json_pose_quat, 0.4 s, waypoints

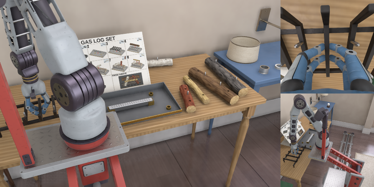R 562 170 85, 0 0 -100, -5 100 0, 6, tips 18 -11 146, 18 11 146, -18 11 146, -18 -11 146. Base. Camera -415 19 750, 79 -25 -56, -32 -95 -2
{"arm": {"position": [0.562, 0.170, 0.085], "rotation": [0.001, 0.023, -1.000, 0.001], "gripper": 0.006, "thumb": [0.018, -0.011, 0.146], "index": [0.018, 0.011, 0.146], "middle": [-0.018, 0.011, 0.146], "ring": [-0.018, -0.011, 0.146]}, "base": [0.000, 0.000, 0.000]}

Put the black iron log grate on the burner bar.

{"arm": {"position": [0.582, 0.088, 0.137], "gripper": 0.000, "thumb": [0.018, 0.013, 0.133], "index": [0.018, -0.022, 0.126], "middle": [-0.018, -0.022, 0.126], "ring": [-0.018, 0.022, 0.126]}}
